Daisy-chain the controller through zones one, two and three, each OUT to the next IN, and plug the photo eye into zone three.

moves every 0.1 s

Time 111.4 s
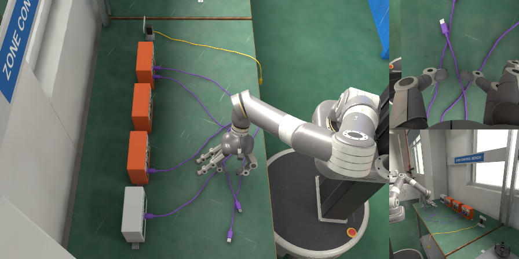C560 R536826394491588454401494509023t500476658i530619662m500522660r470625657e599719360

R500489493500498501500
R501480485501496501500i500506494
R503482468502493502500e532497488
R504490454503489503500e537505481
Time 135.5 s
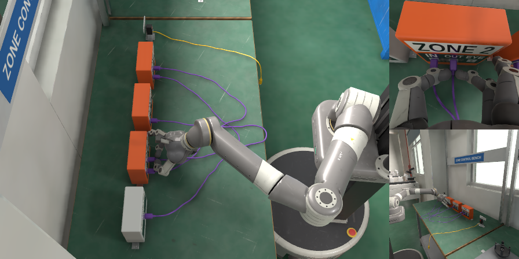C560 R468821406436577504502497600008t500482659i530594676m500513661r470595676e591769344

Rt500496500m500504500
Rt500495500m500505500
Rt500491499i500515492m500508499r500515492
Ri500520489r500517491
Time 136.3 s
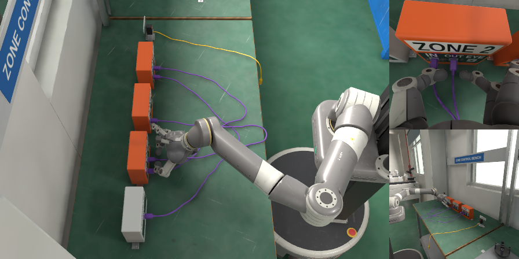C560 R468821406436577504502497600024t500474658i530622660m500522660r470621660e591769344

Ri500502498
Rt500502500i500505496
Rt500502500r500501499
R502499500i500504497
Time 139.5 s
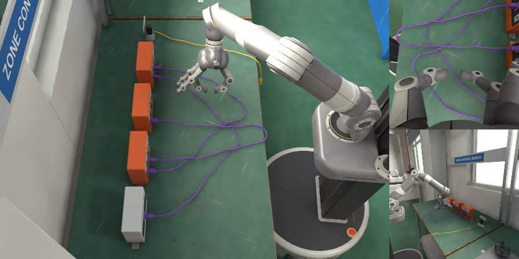C560 R520806472498586449400495496022t500476658i530624658m500522660r470624657e566708427

R532501544502483500500e500500534
R532501544502484499500e501501532
R532501544502484500500e502502530
R533501543502484500500e503502529
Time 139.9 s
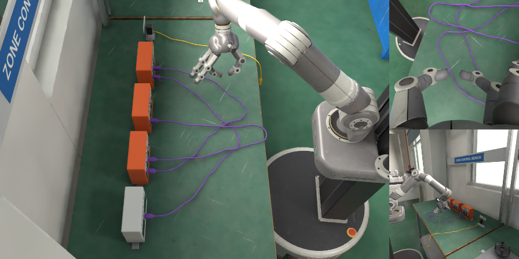C560 R534807492509588453405494471023t500476658i530624658m500522660r470624657e567708441

R533501543502485500500e504503528
R533501543502485500500e504504527
R533501543502485500500e504504526
R534501543502486500500e505504525
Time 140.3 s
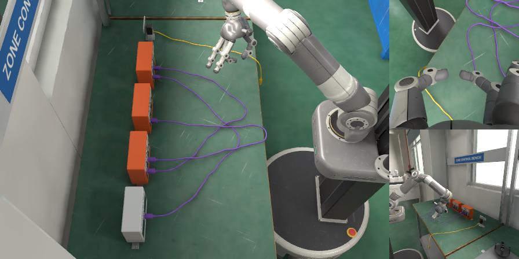C560 R549807512519589458414495449023t500476658i530624658m500522660r470624657e569710454

R533502543502486501500e505505525
R531505542502485501500e504508524
R521516537501486500500e499514523
R510527531501488500500e493520521
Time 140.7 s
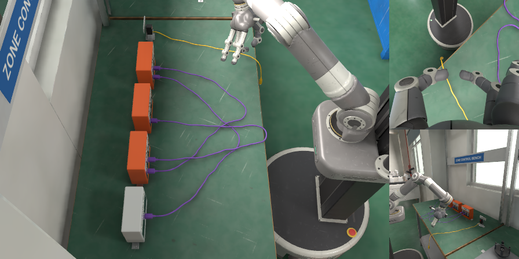C560 R560811528526589463426494433023t500476658i530624658m500522660r470624657e570714465

R501531521502491500500
R496529511502494501500
R495517504
hold
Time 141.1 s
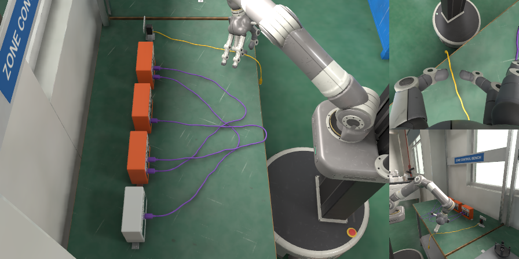C560 R560822535529590467433495426023t500476658i530624658m500522660r470624657e567721471

hold
R500499499500500500500
hold
hold
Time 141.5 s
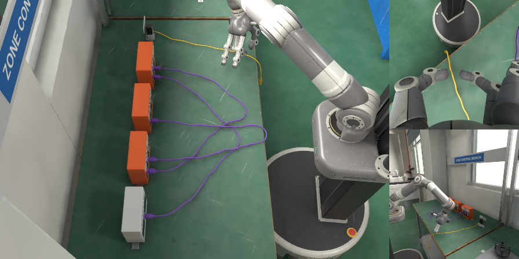C560 R560822535529590467433495426023t500476658i530624658m500522660r470624657e567721471

R499509501
R498517503
R498520504
R499518503
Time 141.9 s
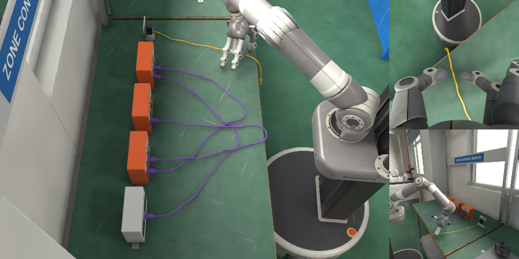C560 R559828536529590467433495426023t500476658i530624658m500522660r470624657e566724473

R500516500e494511502
R500513500
R500508499
R500504499500500500500
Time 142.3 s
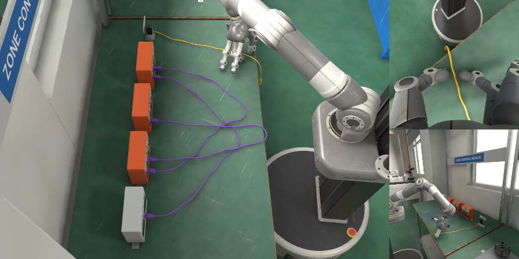C560 R559833536529590467433495426022t500477657i530624658m500522660r470625656e564727473

hold
Rt500499502
Rt500503502m500496500
Rm500495500
Rt500504501m500495500
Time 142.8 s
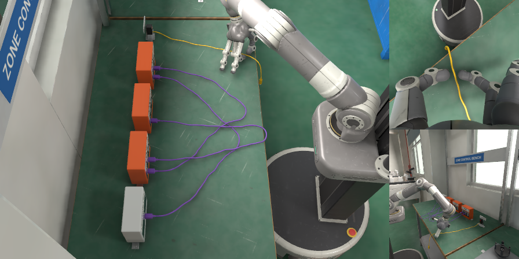C560 R559833536529590467433495426016t500479657i530624658m500518660r470626656e564727473

Rt500503501m500495500
Rm500495500
Rt500502501m500495500
Rt500503501m500495500
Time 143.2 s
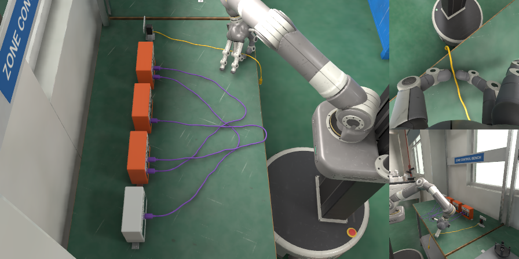C560 R559833536529590467433495426008t500482657i530624658m500513660r470626656e564727473

Rt500503501m500495500
Rt500503501m500495500
Rt500503501m500495500
Rt500504501m500495500
Rm500494500
Rt500499500m500499499
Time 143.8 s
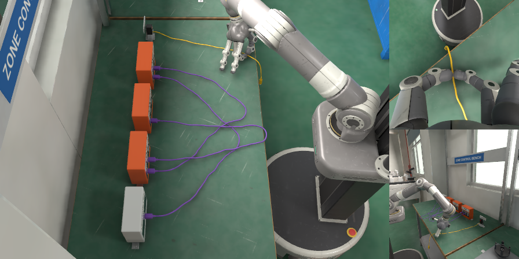C560 R559833536529590467433495426000t500485658i530624658m500508661r470625656e564727473

R500504499t500507496i500499501m500486491r500496504
Rt500515491i500496504m500475482r500493506
Rt500521487i500492507m500468474
Ri500491507m500471476r500492507
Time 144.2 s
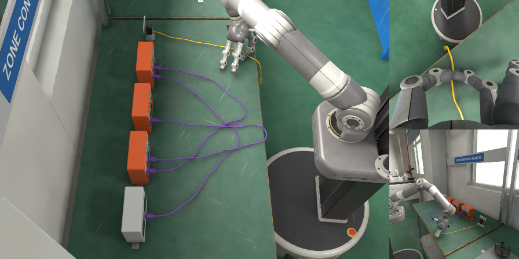C560 R559833536528590467433494426000t500487656i530620661m500504658r470625657e565727474

Ri500492506m500471476
Ri500492506
Ri500492505r500492506
Ri500492505r500492507
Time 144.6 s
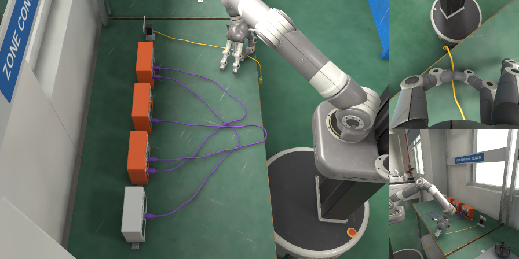C560 R559833536527590466433493426000t500488656i530610669m500504659r470624658e565727474

Ri500496503
R501498500i500495503
R500486502i500496502r500490508
R499475503502500497500i500499500r500490508
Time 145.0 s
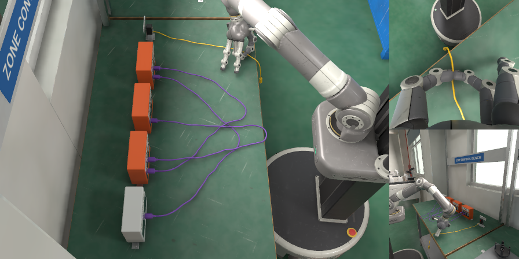C560 R559830536528590466433494426000t500488656i530603673m500504659r470618663e565726474

R498470504t500518489i500499500m500471477r500491506
R498468504t500515491i500495502m500475481r500492505
R498465506t500512494i500491504m500479486r500492505e506491498
R497461506500501499500t500509496i500492504m500484490r500492505
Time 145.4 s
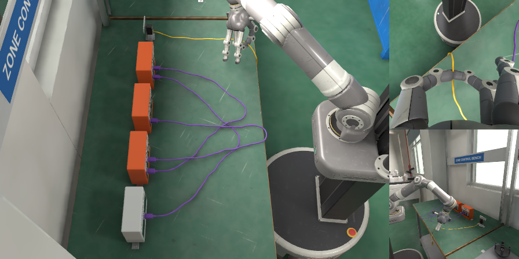C560 R558816538529590468432496426000t500488656i530598675m500505659r470607670e568721472

R495460504500502499500t500510495i500494503m500482488r500492505
R493460503500503500500t500513493m500478485r500493503
R492461502500504500500t500515491i500499500m500475481r500497501
R489461500499505499500t500517489m500473478r500498501e512492507
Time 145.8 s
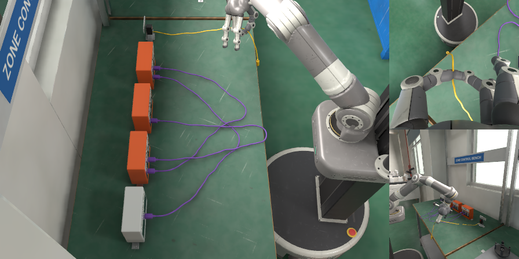C560 R555798540528590468429497429000t500488656i530593677m500505660r470599675e572716473

R487463496499507499500t500519488i500501499m500470475r500496501
R485467493500509500500t500519487m500469474
R483473488500510500500r500497501e509492501
R482479483500512500500r500499500e508490498
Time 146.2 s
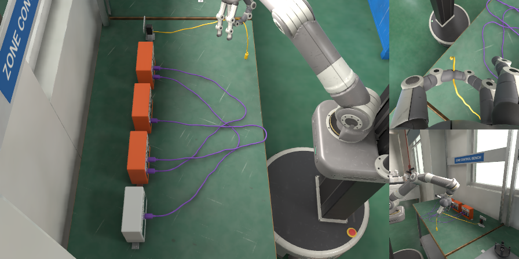C560 R549784537525590465422497437000t500488656i530593677m500505660r470595676e577713474

R482486481500513501500i500501500e503491491
R482494480500513501500e498494487
R482502483501513501500
R484511488502512501500
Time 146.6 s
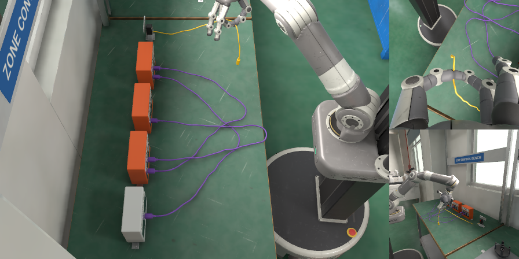C560 R540780528516591462410497456000t500488656i530595676m500505660r470594676e576710469

R486518494502510502500
R488523500503508502500
R490526508503507501500
R491528515503505501500
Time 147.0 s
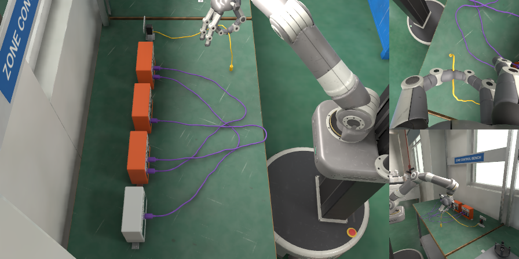C560 R535788527510592463406497467000t500488656i530595677m500505660r470594676e573712467

R493530523504503502500e488520511
R494531527504502502500
R495531528504501502500
R496530530504501502500
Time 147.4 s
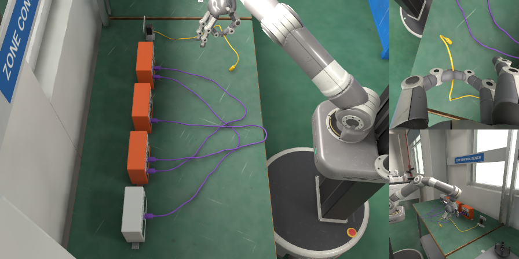C560 R531803539506594468404497472000t500488656i530595677m500505660r470594676e568722473

R496529531504501502500
R495529530504501501500
R495529528504501501500
R495527527504501502500
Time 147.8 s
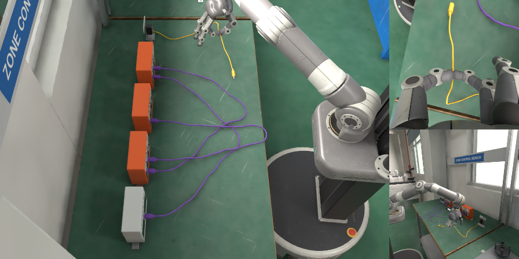C560 R529817552505596472404497474000t500488656i530595677m500505660r470594676e567734484

R496523524504500502500
R497520521504500501500
R496518519503500501500
R497514516502500501500
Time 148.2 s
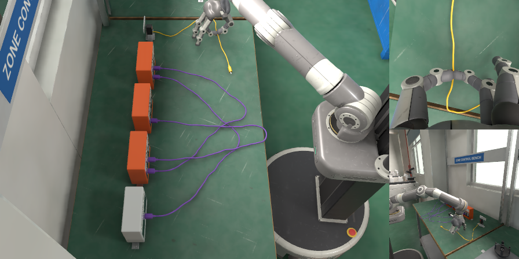C560 R527825561504597476403497474000t500488656i530595677m500505660r470594676e569745491

R499507509502500501500
Rt500517489i500498500m500471477r500499501
Rt500514492i500496502m500475482r500495503
Rt500511494i500494502m500480486r500493503
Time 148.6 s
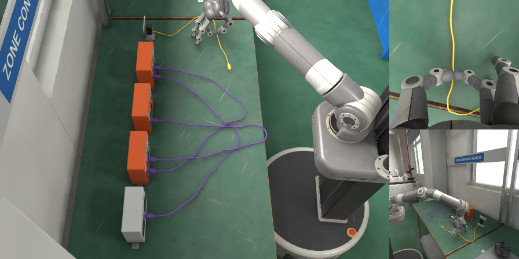C560 R526828564503597478403497474000t500488656i530593677m500505660r470593677e569746492

Rt500509495i500497501m500483488r500496502
Rt500503497i500511495m500493493r500511495
Rt500493501i500523489m500509499r500528485
Rt500488502i500530482m500516500r500522488
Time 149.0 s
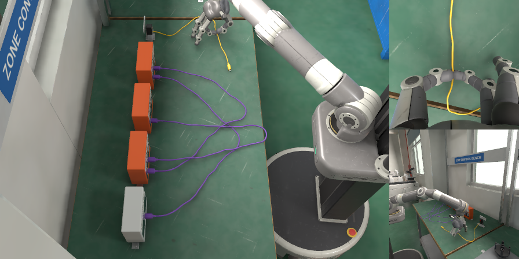C560 R527828564503597478403497474000t500488656i530596676m500506660r470595676e569746492

Rt500488502i500522485m500517500r500516490
Rt500491501i500512490r500512490
Rt500496500i500508492m500504500r500511491
Rt500499500i500505496r500508493
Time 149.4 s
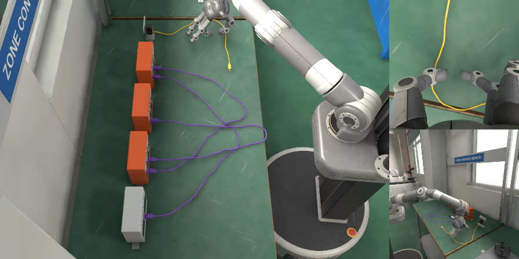C560 R527828564503597478403497474024t500476658i530620661m500523660r470621660e569746492

Ri500503497
Ri500505496
hold
hold
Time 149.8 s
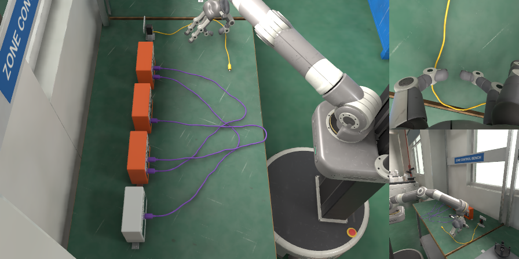C560 R527828564503597478403497474023t500476658i530624657m500522660r470624657e569746492

R501490495499500500500e497496496
R503480489497501500500
R507475476494501500500
R511477465491501499500
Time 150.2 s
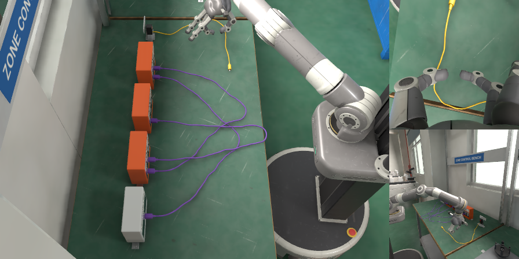C560 R528822560502597475403496475023t500476658i530625657m500522660r470624657e568740489

R512479458490501498500
R513481455489501498500
R514482454488501499500e502474481
R514487456488500499500e502479483
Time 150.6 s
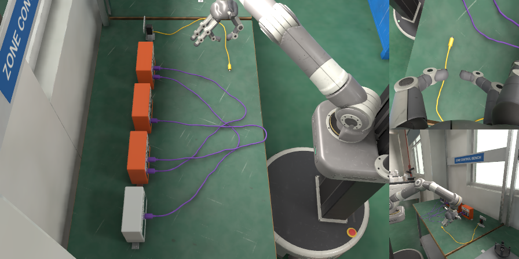C560 R533813542503592461403493478023t500476658i530625657m500522660r470624657e569726479

R511503462489500499500e500489488
R509520469491500498500
R506527480494500498500
R503525489496500499500
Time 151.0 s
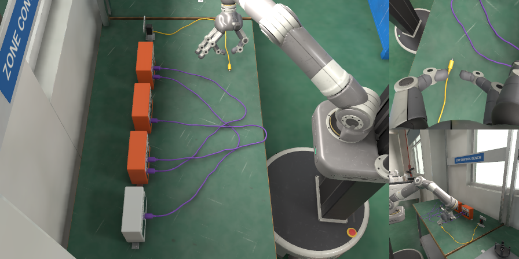C560 R538818525504585448403491479023t500476658i530625657m500522660r470624657e568724475

R502515496
R501505499
hold
hold
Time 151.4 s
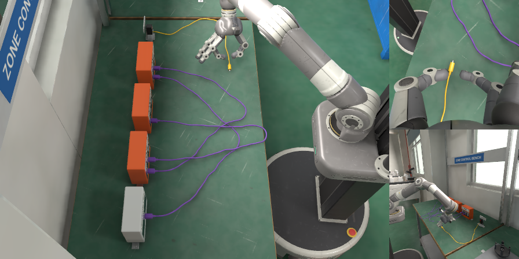C560 R539822524504584446403491479023t500476658i530625657m500522660r470624657e567726475

R500503499498503500500
R501507497496507500500
R503509496495508500500
R503510496495508499500
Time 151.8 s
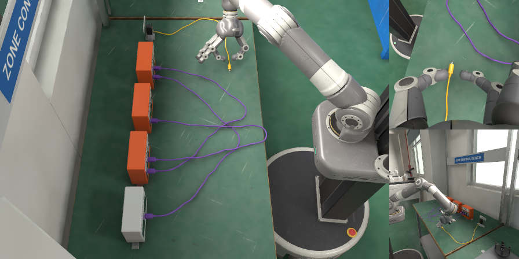C560 R539824523500582442401491487023t500476658i530625657m500522660r470624657e567727477

R503511496495509499500
R502512496495508500500
R501514497497505501500
R501515499499502500500e495510502
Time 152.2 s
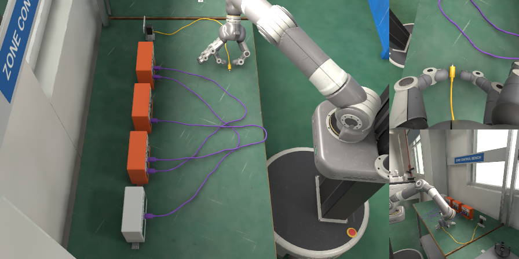C560 R540830521493578437400491499023t500476658i530625657m500522660r470624657e567730480

R501509500
R500503500
hold
hold
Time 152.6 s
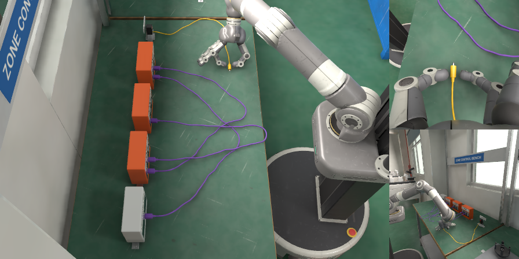C560 R540832521493578437400491499023t500476657i530625657m500522660r470625656e566732480

Rt500504500m500496500
hold
Rt500504500m500496500
Rt500503500m500496500
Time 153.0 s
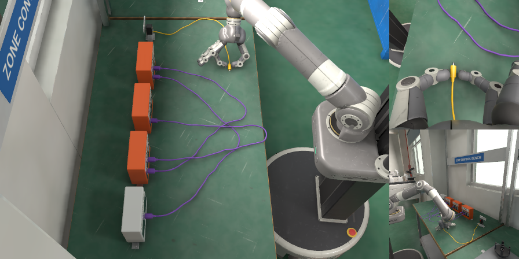C560 R540832521493578437400491499016t500479657i530625657m500518660r470625656e566732480

R500500500t500503501m500496501
Rt500503500m500496500
Rt500504500m500495500
Rt500504500m500495500
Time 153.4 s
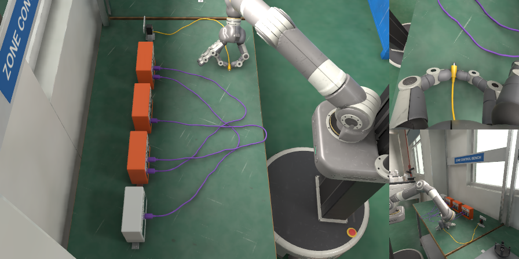C560 R540832521493578437400491499008t500483658i530625657m500513660r470625656e566732480

Rt500504500m500495500
Rt500502498i500499501m500494497r500499502
Rt500510493i500495505m500482488r500495505
Rt500517488i500493506m500472478r500493506
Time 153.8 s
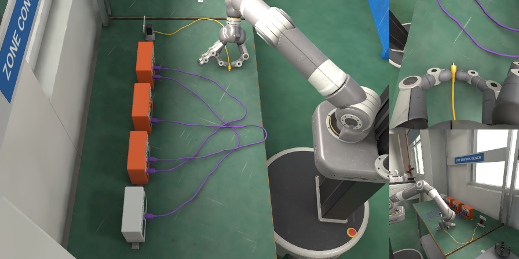C560 R540832521493578437400491499005t500484658i530623659m500512660r470624657e566732480

Rt500518488i500492506m500472479r500491508
Rt500519486i500490507m500470476r500491507
Ri500494505
Rt500522485i500497502m500467475
